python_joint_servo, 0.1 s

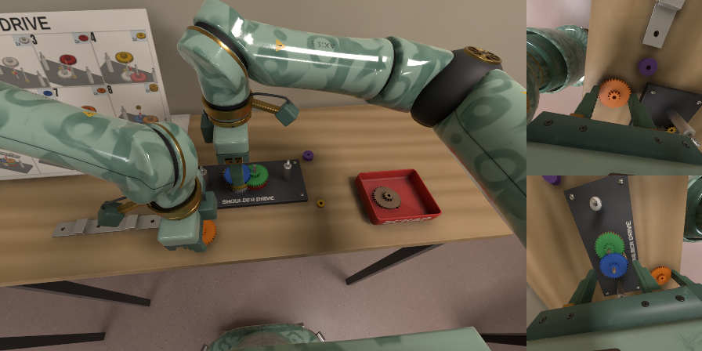R joints 101 9 -81 99 -134 122 137, 458 22 78, 0 1 -100, -100 0 0, 63. L joints 118 30 -110 135 113 -86 40, 354 98 19, 1 0 -100, 100 1 1, 52. Torso joints 202. Base. Camera 201 -6 404, 57 -5 -82, -9 -100 0
right.servo_j([1.763, 0.164, -1.414, 1.726, -2.347, 2.129, 2.390])
right.gripper.move(0.063)
left.servo_j([2.057, 0.516, -1.919, 2.365, 1.974, -1.503, 0.700])
left.gripper.move(0.052)
torso.move(0.202)
base.move(0.000, 0.000, 0.000)

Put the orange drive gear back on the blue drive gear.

right.servo_j([1.796, 0.256, -1.385, 1.834, -2.312, 2.170, 2.389])
right.gripper.move(0.028)
left.servo_j([2.125, 0.517, -1.883, 2.361, 2.077, -1.517, 0.680])
left.gripper.move(0.043)
